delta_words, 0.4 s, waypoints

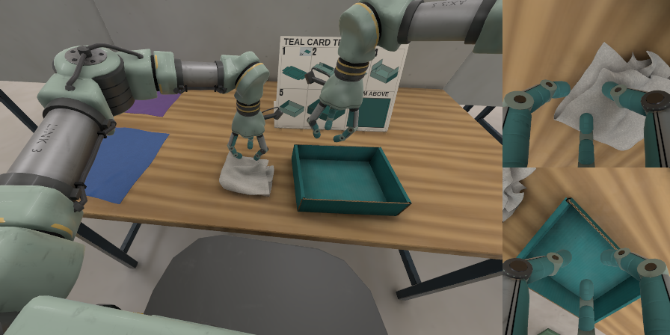R 203 337 419, 0 100 0, 98 0 21, 39, tips 0 -28 147, 24 14 146, -24 14 147. L -8 437 444, -1 100 0, 79 0 -61, 43, tips 0 29 147, 26 -15 147, -26 -15 147. Base. Head 9 49. Camera 1278, 0 75 66, 100 0 0

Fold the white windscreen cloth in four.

R right 0 tipaway 0 open 1t500500500i500500500m499499500 L right 1 down 16 cw 5 open 1t500500500i500500500m500500500 B500500500 E501500
